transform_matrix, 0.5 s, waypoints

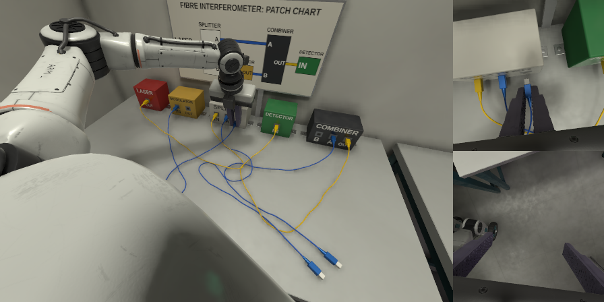R 283 -543 233, 0 0 -100, 0 -100 0, 128. L 534 420 56, 28 14 -95, 44 -90 0, 11. Base. Head 45 45. Camera 127 58 453, 50 50 -71, 71 -71 0
right matrix: 1.000 0.000 0.000 0.283 0.000 -1.000 0.000 -0.543 0.000 0.000 -1.000 0.233; gripper: 0.128
left matrix: 0.854 0.441 0.276 0.534 0.419 -0.898 0.135 0.420 0.308 0.000 -0.952 0.056; gripper: 0.011
base: 0.000 0.000 0.000
head: 0.787 0.787

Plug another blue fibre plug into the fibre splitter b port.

left matrix: 0.854 0.441 0.277 0.552 0.419 -0.898 0.136 0.428 0.309 0.000 -0.951 0.056; gripper: 0.000
